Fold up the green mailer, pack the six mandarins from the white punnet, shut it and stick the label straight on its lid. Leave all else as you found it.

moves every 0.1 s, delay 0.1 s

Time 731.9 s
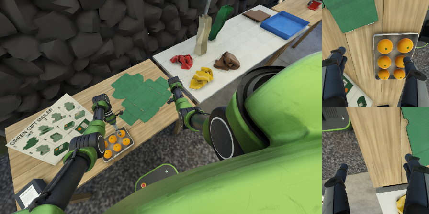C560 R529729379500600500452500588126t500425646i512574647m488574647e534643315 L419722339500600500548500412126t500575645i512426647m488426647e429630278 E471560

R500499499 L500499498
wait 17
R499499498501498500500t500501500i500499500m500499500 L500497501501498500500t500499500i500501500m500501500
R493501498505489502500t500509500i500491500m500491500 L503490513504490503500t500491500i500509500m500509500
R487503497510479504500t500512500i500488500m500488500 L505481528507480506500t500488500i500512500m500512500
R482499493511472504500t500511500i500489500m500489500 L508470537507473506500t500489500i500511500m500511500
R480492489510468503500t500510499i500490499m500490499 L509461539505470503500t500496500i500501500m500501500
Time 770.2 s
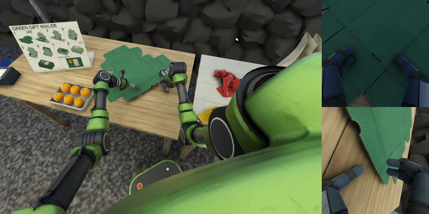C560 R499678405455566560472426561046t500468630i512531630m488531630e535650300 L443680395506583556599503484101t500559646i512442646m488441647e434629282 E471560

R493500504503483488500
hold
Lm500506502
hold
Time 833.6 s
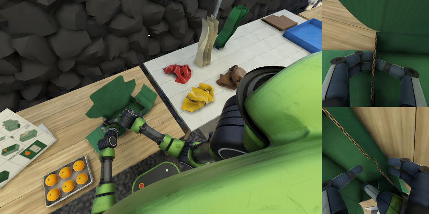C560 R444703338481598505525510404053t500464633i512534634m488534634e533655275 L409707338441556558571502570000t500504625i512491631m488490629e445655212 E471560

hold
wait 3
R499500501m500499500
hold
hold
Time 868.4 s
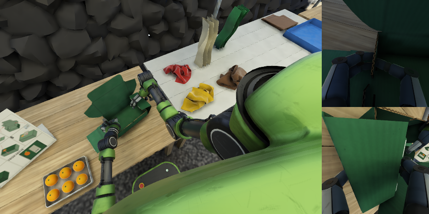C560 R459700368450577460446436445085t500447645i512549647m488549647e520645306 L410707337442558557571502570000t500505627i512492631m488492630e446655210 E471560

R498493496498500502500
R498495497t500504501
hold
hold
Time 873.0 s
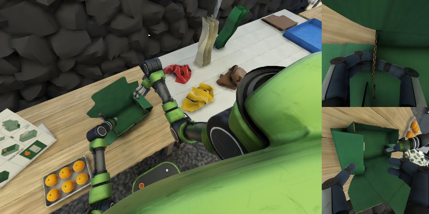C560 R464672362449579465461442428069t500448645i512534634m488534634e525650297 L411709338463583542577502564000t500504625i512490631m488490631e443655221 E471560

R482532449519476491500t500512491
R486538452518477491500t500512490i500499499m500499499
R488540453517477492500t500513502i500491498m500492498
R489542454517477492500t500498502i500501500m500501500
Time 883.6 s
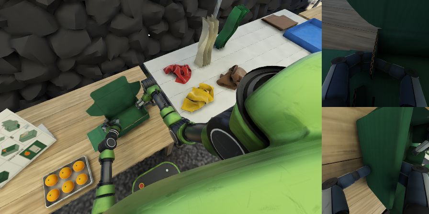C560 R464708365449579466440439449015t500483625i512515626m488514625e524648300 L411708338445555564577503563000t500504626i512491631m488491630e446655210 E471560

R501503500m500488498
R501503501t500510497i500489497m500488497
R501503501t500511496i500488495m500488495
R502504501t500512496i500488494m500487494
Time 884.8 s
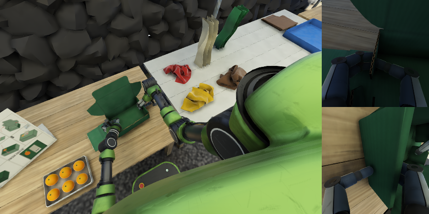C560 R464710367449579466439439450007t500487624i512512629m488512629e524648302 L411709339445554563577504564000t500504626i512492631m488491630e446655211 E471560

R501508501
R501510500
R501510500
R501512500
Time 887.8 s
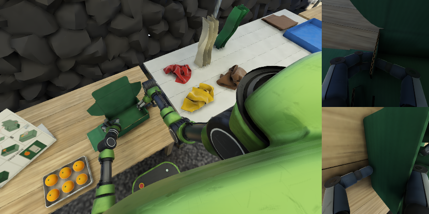C560 R465713366449579467439439449014t500486625i512518630m488516631e524648300 L411708338446557562577503564001t500507626i512489632m488488631e446655210 E471560

R500486496503501496500t500478512i500519508m500521507 L501486499495500495500t500522502i500481499m500481500
R499487496504501495500t500473519i500525516m500525515 L501482499492500493500t500520502m500484500
R498489496505500492500t500480516i500520514m500519514 L500479498490499492500t500512501
R496491497506500490500 L500480496489499490500
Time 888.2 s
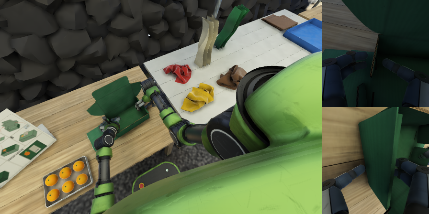C560 R464708365453583471435445448063t500461640i512541642m488540641e524649298 L412703339451565558578503563039t500528629i512472631m488471631e446655212 E471560

R496494496508500487500t500492503m500504503 L500481492489497488500
R495496495510501484500i500501501m500502501 L500483489489496486500
R495497494512501481500 L501487485489494484500
R494497495513501480500t500499500 L501492482490493483500
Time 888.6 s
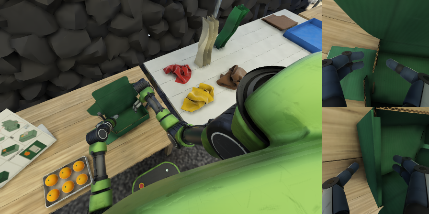C560 R464706364466591478428459444079t500452645i512548646m488548646e521649296 L412698336458577548576501565044t500531629i512470631m488469631e445655214 E471560

R494499496514500479500 L502496481491492482500
R495501496514500479500 L502499480492491482500
R496504496513500481500 L505503482492491482500
R497506497511500484500 L507506483492491482500
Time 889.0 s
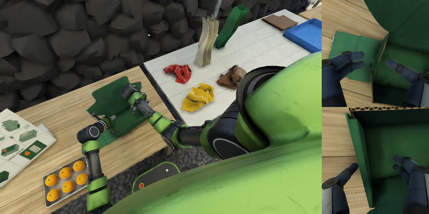C560 R462706363494600496421493440080t500451645i512548646m488548646e514647295 L413696328475591534568492573044t500531629i512469631m488469631e445655216 E471560

R499510497508500488500 L510509487493490482500
R500513498505500492500 L512511490493490482500
R500515499 L515514494493490482500
R500516499 L515514496494490483500
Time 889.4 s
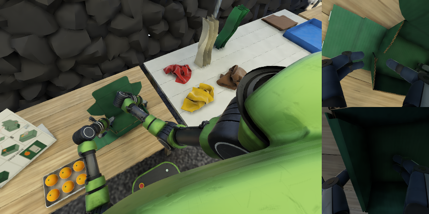C560 R462709362507600505421509440080t500451645i512548646m488548646e511646295 L416699324491597524557485581044t500531629i512469631m488469631e445655217 E471560

R501513499 L511511498496493488500
hold
R502512500501501498500i500502501
R502511500i500503502m500503502
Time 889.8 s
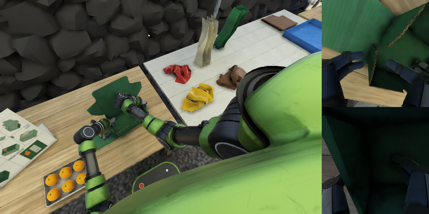C560 R460711364506600505421508439078t500451645i512546645m488546645e509646296 L420703324505598519547482586044t500531629i512469631m488469631e443655220 E471560

hold
Ri500504502m500504502
Ri500504502
L499500501
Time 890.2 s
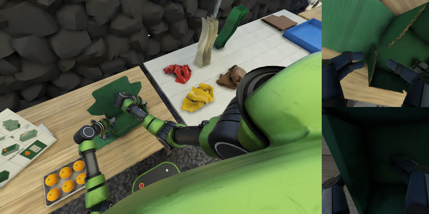C560 R460711364506600505421507439078t500451645i512546646m488546646e509646296 L420703324504598519547482586044t500531629i512469631m488469631e443655220 E471560

Ri500505502m500505502 L498500500
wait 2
Ri500505501m500506501 L500500501
Ri500506501
hold
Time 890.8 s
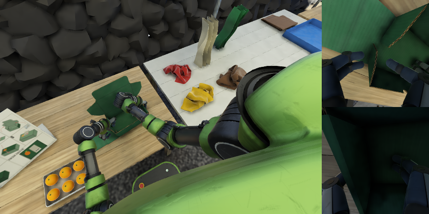C560 R460711364506600505421507439079t500451645i512547647m488547647e509646296 L420703324504598519547482586044t500531629i512469631m488469631e443655220 E471560

Rm500506501 L498502504500506502500
Ri500506501 L495506510501518506500
Rm500507501 L493509516501527509500
Ri500507501 L493511518501530510500
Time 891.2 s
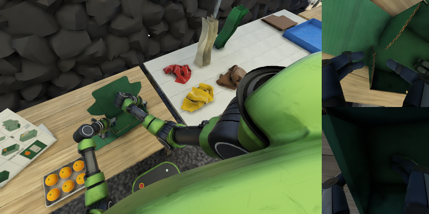C560 R461711364506600505421507439079t500451645i512547647m488547647e509646296 L418705326502598519562484577044t500531629i512469631m488469631e441655224 E471560

L498509519501526508500
L506506518501518506500
Rm500507500 L513503517500510503500
Rm500508500 L517501515
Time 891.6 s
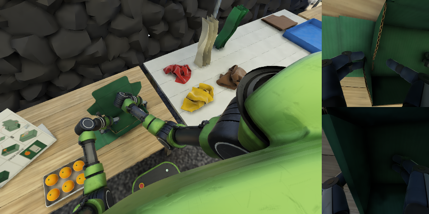C560 R461711364506600505421507439079t500451645i512547647m488547647e509646296 L420707333498598520581490558044t500531629i512469631m488469631e438654232 E471560

Ri500507500 L515500512
L508499506
L499494500
Ri500507501 L491487495
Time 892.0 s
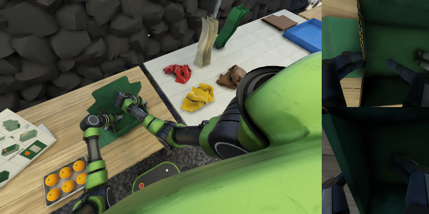C560 R461711364506600505421507439080t500451645i512548646m488548646e509646296 L423707335498598519581490557044t500531629i512469631m488469631e438654233 E471560

L486477491
L484466489
L479468482500502500500
L472483472500505501500
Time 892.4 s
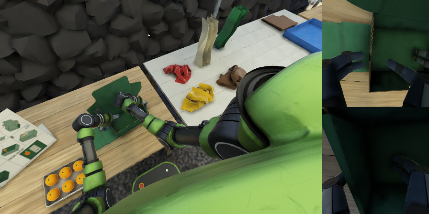C560 R461711364506600505421507439080t500451645i512548646m488548646e509646296 L418696331499598520582490557044t500531629i512469631m488469631e438654232 E471560

Rm500508501 L464504465498509500500
L458520463497512499500
L454528466495513496500
L452533469494514494500
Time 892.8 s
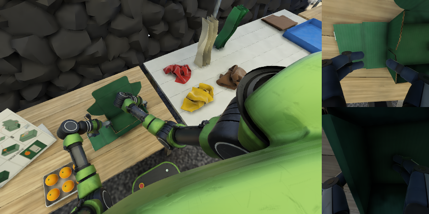C560 R461711364506600505421507439080t500451645i512548646m488548646e509646296 L404700318502598518588490546044t500531629i512469631m488469631e435654230 E471560

L452531470493515491500
L455526469493518488500
L466516474494516489500
Ri500508501 L481508485496510493500
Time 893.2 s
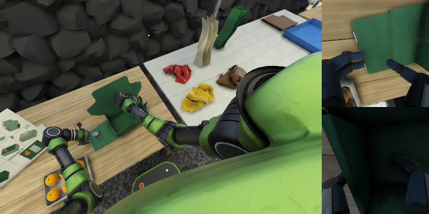C560 R461711364506600505421507439080t500451645i512548646m488548646e509646296 L390709308516598509593482531044t500531629i512469631m488469631e427652236 E471560

hold
hold
Rm500509501
L500500501
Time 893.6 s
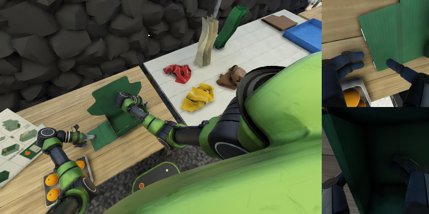C560 R461711364506600505421507439080t500451645i512548647m488548647e510646296 L387710306520598506594479526044t500531629i512469631m488469631e421650239 E471560

L500504501
L501510501
L503515502
L504516503
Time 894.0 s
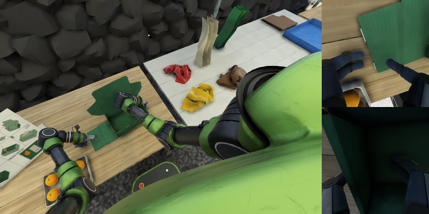C560 R461711364506600505421507439080t500451645i512548647m488548647e510646296 L387712306520598506594479526044t500531629i512469631m488469631e421650239 E471560

L506512505500500499500
Rm500509500 L507508506501500498500
L509505507502500497500
L511504507503500497500
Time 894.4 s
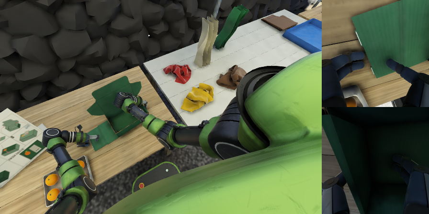C560 R461711364506600505421507439080t500451645i512548647m488548647e509646296 L389716308521597507594478526044t500531629i512470630m488470629e421649241 E471560

L510502506509500497500
L508499503520499498500m500499502
Ri500509500m500510500 L506498501528497500500
L505498501531492505500i500506501
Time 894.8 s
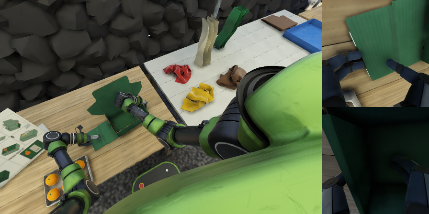C560 R461711364506600505421508439079t500451645i512547647m488547647e510646297 L391715309522595521593473523047t500531629i512464631m488470630e423651238 E471560

L506499503528486509500i500508499
L507498506522479512500i500510499
Ri500510500 L508494509510477509500i500511498
Rm500511500 L510488512496478504500i500512498m500501502
